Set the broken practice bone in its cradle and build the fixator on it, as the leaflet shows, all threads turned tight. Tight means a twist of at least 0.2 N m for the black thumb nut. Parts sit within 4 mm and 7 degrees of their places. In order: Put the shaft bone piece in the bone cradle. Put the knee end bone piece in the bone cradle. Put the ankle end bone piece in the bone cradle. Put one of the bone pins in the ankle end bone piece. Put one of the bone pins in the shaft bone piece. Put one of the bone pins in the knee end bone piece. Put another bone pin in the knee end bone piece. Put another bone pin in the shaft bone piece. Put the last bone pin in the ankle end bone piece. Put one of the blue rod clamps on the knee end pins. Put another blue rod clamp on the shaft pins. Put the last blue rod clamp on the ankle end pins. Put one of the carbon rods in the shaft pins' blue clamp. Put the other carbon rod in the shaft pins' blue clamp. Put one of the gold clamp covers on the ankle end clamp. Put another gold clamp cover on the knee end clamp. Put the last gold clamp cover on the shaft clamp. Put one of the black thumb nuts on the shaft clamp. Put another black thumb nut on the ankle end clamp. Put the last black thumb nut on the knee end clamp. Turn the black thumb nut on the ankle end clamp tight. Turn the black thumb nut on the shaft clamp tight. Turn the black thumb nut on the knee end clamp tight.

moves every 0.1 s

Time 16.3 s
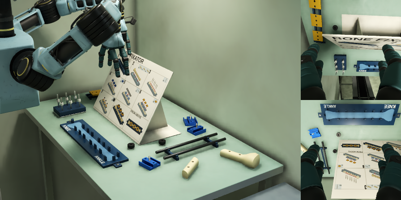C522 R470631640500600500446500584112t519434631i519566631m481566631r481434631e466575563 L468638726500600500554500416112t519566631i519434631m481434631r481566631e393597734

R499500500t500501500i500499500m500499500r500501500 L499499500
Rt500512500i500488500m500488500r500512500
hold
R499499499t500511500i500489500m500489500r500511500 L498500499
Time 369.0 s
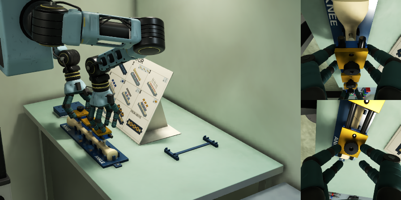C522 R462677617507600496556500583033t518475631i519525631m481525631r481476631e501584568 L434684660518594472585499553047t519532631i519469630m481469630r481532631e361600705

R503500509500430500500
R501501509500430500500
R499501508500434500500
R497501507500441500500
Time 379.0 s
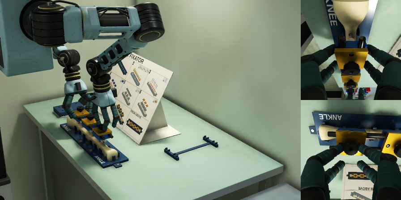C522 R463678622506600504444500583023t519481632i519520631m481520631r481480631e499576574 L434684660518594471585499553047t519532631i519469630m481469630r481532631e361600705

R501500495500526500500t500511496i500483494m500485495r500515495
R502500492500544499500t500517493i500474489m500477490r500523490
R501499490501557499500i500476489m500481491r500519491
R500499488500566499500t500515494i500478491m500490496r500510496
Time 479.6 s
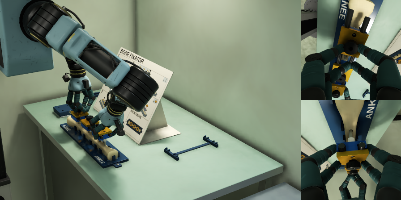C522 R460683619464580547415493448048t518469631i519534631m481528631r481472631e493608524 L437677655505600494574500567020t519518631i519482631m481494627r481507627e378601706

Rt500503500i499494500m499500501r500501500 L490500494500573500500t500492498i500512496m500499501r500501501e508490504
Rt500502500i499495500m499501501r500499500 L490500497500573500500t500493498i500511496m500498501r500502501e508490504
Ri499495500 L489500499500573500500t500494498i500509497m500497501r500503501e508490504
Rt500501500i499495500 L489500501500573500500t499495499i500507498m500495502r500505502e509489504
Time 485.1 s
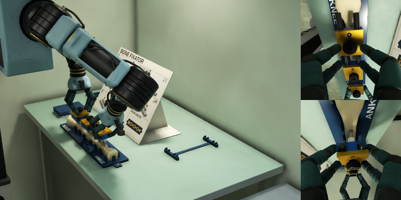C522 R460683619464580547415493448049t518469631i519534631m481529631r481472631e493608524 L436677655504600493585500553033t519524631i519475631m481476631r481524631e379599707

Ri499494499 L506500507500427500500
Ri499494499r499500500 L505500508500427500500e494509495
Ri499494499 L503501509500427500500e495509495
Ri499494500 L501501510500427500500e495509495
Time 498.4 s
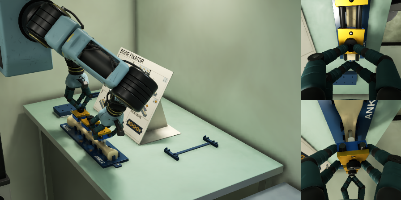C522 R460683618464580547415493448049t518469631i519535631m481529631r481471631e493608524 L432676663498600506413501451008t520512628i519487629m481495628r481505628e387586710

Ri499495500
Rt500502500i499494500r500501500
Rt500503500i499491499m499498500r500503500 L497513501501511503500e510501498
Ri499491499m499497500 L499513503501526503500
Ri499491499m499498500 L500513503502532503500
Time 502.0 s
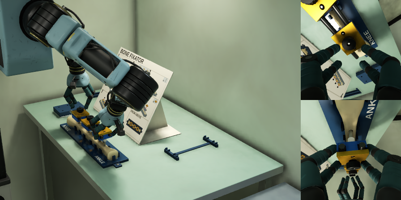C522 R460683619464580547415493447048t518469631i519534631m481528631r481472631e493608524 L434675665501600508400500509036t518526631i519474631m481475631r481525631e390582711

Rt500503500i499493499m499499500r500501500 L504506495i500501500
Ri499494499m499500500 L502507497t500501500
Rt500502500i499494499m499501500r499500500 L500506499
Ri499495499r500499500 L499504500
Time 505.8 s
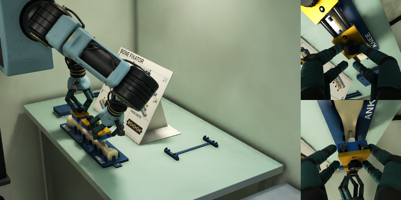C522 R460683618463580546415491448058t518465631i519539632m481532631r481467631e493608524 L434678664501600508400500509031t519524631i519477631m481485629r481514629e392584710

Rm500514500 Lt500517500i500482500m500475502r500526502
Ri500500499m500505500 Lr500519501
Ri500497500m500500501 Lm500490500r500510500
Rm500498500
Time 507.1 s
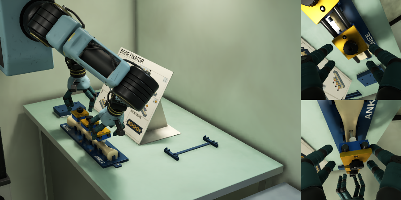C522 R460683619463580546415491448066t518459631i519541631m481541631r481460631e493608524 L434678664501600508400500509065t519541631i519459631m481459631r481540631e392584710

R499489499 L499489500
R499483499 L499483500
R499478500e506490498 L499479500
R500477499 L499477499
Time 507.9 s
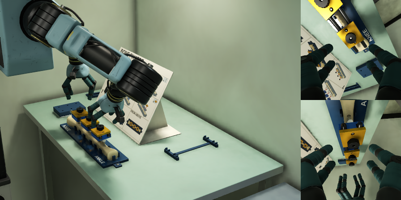C522 R460670619463580546415491448066t518459631i519541631m481541631r481460631e495603522 L434664664501600508400500509065t519541631i519459631m481459631r481540631e388579711

R499477499 L499477499
R499483499 L499484499
L499491499
hold
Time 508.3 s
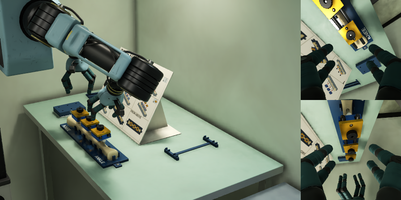C522 R460665618462580546415490448066t518459631i519541631m481541631r481460631e496600521 L434659664501600508400500509065t519541631i519459631m481459631r481541631e387575712

R499499500
hold
hold
L494501504499493500500t500495500i500504500m500505500r500495500
L488503509499486500500
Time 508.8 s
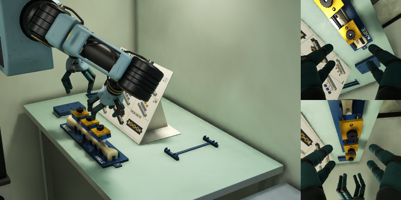C522 R461664619462580546415490448066t518459631i519541631m481541631r481460631e496600521 L434659664500600507400500506062t519538631i519460631m481461631r481539631e386575712

L480508515498477500500i500504500m500505500
L474516519497470500500t500495500i500505500m500505500r500495500
L470526522496466499500t500495500i500505500m500505500r500495500
L470534523496465499500t500495500i500505500m500505500r500495500
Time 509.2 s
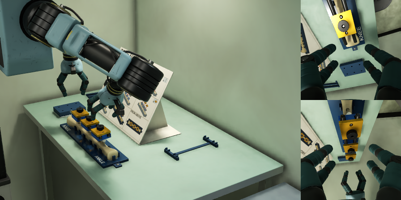C522 R460664619462580546415490448066t518459631i519541631m481541631r481460631e496600521 L426665671499600503404500472051t519533631i519465631m481466631r481533631e375577713

L473536520497470499500t500495500i500505500m500505500r500495500
L479532515498476499500t500495500i500505500m500505500r500495500
L487521509499486499500t500495500i500505500m500505500r500495500
Lt500495500i500506500m500505500r500495500
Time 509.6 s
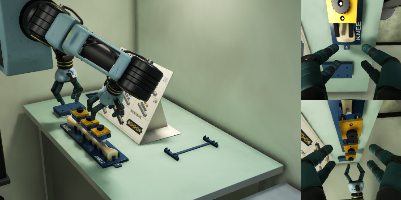C522 R460664619462580546415490448066t518459631i519541631m481541631r481460631e496600521 L419675676500600500414500448040t519527631i519471632m481472631r481528631e366580711

Lt500494500i500506500m500505500r500495500
Lt500494500i500506500m500505500r500494500
L499500499500500500500t500494500i500506500m500505500r500494500
Lt500494500i500506500m500505500r500494500
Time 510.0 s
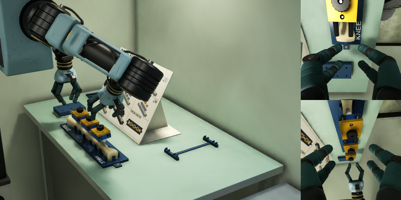C522 R460664619462580546415490448066t518459631i519541631m481541631r481460631e496600521 L419676676500600500415500448026t519520631i519477632m481477631r481522631e365580711

Lt500494500i500506500m500505500r500494500
Lt500494500i500506500m500505500r500494500
Lt500494500i500506500m500505500r500494500
Lt500494500i500506500m500505500r500494500
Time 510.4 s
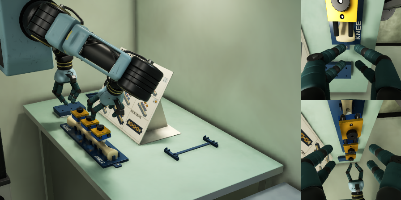C522 R460664619462580546415490448066t518459631i519541631m481541631r481460631e496600521 L419676676500600500415500448012t519513631i519484632m481483631r481515631e365580711

Li500506500m500505500r500494500
Li500506500m500505500r500495500
L500501498m500505500
L501507498m500504500
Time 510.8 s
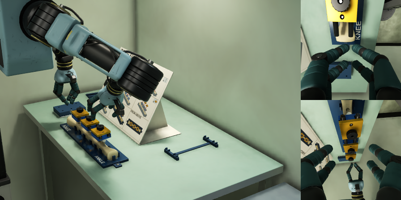C522 R460664619462580546415490448066t518459631i519541631m481541631r481460631e496600521 L419676676500600500415500448003t519509631i519490632m481488631r481510631e365580711

L501514498500499499500
L500518498
L500519499
L499516499
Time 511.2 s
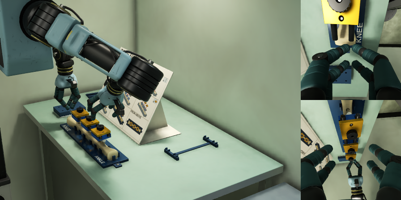C522 R460664619462580546415490448066t518459631i519541631m481541631r481460631e496600521 L419682676500600500415500447002t519509631i519491631m481490631r481510631e368582711

L500512499
L501507497
L502503495
L502500494
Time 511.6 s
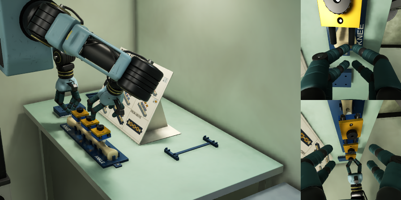C522 R460664619462580546415490448066t518459631i519541631m481541631r481460631e496600521 L420685675500600500415500447002t519509631i519491631m481490631r481510631e370584711

L503499494
L503499494
L503499494
L502500494
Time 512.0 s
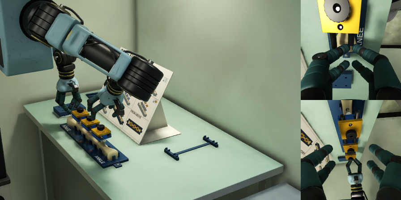C522 R460664619462580546415490448066t518459631i519541631m481541631r481460631e496600521 L421685673500600500415500447002t519509631i519491631m481490631r481510631e372584711

L502499495
L500498498
L498495501
L497490503
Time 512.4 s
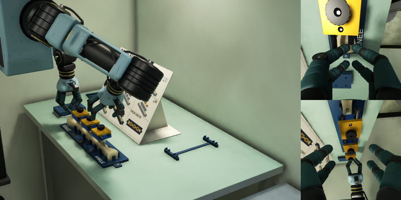C522 R460664619462580546415490448066t518459631i519541631m481541631r481460631e496600521 L421684673500600500415500447002t519509631i519491631m481490631r481510631e372585711

L497483503
L498474502
L498472500
L499480499
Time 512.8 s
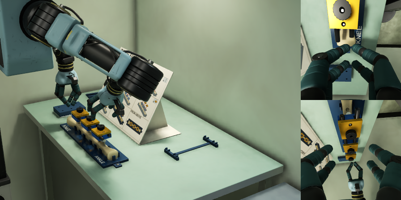C522 R460664619462580546415490448066t518459631i519541631m481541631r481460631e496600521 L421676674501600500415501447002t519509631i519491631m481490631r481510631e368581711

L499490499
hold
hold
hold
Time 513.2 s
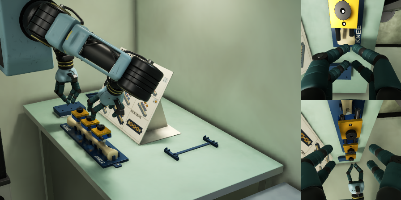C522 R460664619462580546415490448066t518459631i519541631m481541631r481460631e496600521 L421674674501600500415500447002t519509631i519491631m481490631r481510631e367581711

L505497505
L510495511
L515499516
L515506517
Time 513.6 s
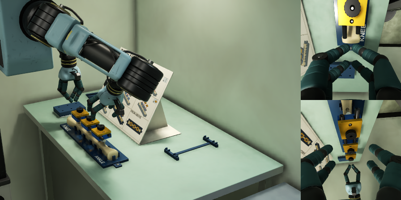C522 R460664619462580546415490448066t518459631i519541631m481541631r481460631e496600521 L424674677500600500415500447002t519509631i519491631m481490631r481510631e367580712

L511508512
L505505506
hold
hold
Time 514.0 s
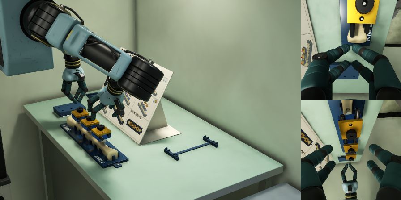C522 R460664619462580546415490448066t518459631i519541631m481541631r481460631e496600521 L426676680500600500415500447002t519509631i519491631m481490631r481510631e369581712

hold
hold
L500506499501501500500
L500512499
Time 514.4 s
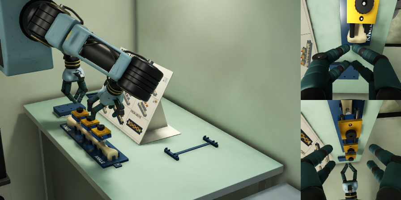C522 R460664619462580546415490448066t518459631i519541631m481541631r481460631e496600521 L426677680500600501415501447002t519509631i519491631m481490631r481510631e370581712

L499518498
L499519498
L499517499
L499514499500500500500
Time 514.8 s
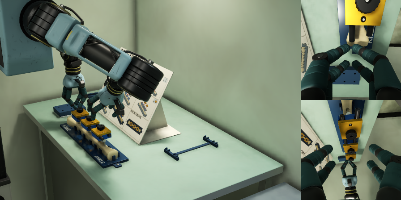C522 R460664619462580546415490448066t518459631i519541631m481541631r481460631e496600521 L426683680500600501415501448002t519509631i519491631m481490631r481510631e373583712

L500508498
L501504496
L502500495
L503499494
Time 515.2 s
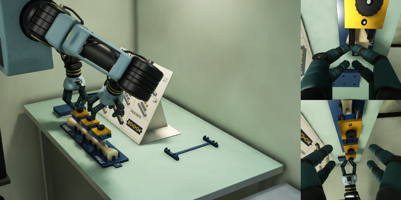C522 R460664619462580546415490448066t518459631i519541631m481541631r481460631e496600521 L427684679500600501415500448002t519509631i519491631m481490631r481510631e374584711

L503499494
L503500494
L502500494
L502499495
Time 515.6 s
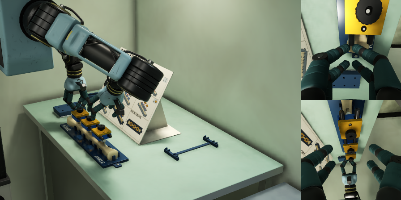C522 R460664619462580546415490448066t518459631i519541631m481541631r481460631e496600521 L428685677500600501415500448002t519509631i519491631m481490631r481510631e376585711

L500498498
L498497501
L497492503
L497485503
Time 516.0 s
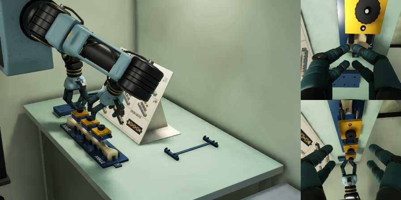C522 R460664619462580546415490448066t518459631i519541631m481541631r481460631e496600521 L428683677500600501415501448002t519509631i519491631m481490631r481510631e376585711

L498476502
L498471500
L499477499
L499487499
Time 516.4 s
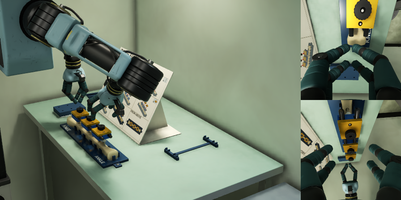C522 R460664619462580546415490448066t518459631i519541631m481541631r481460631e496600521 L427675678500600501415501448002t519509631i519491631m481490631r481510631e371581712

hold
hold
hold
hold
L499497499t500512500i500488500m500489500r500511500
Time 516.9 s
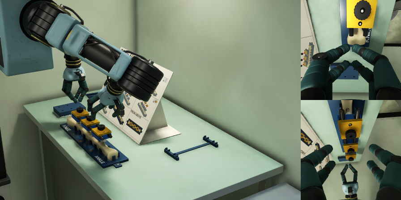C522 R460664619462580546415490448066t518459631i519541631m481541631r481460631e496600521 L427674678500600501415501448002t519509631i519491631m481490631r481510631e371581712

L499493499t500514500i500486500m500487500r500513500
L499489499
L499487499e498492501
L500486499e498492501
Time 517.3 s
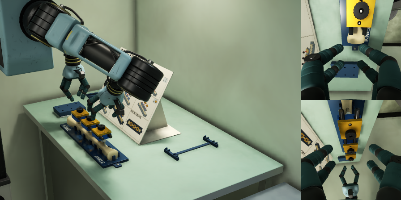C522 R460664619462580546415490448066t518459631i519541631m481541631r481460631e496600521 L427672678500600501415501448029t519523631i519478632m481478631r481522631e370580712

L500485499
L500487499
L499489499
L499493499
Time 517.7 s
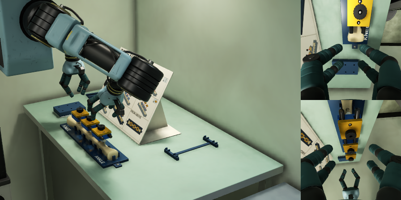C522 R460664619462580546415490448066t518459631i519541631m481541631r481460631e496600521 L427667678500600501415501448030t519523631i519477632m481477631r481523631e368578712

hold
hold
hold
hold
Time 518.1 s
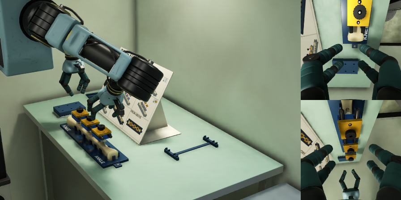C522 R460664619462580546415490448066t518459631i519541631m481541631r481460631e496600521 L427666678500600501415501448030t519523631i519477632m481477631r481523631e368578712

hold
hold
hold
hold
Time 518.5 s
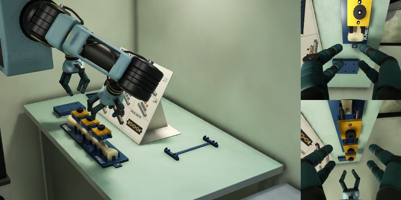C522 R460664619462580546415490448066t518459631i519541631m481541631r481460631e496600521 L427666678500600501415500448030t519523631i519477632m481477631r481523631e368578712

hold
hold
hold
hold
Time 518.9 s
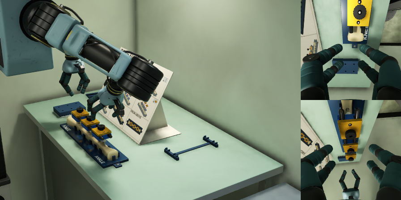C522 R460664619462580546415490448066t518459631i519541631m481541631r481460631e496600521 L427666678500600501415500448030t519523631i519477632m481477631r481523631e368578712

done
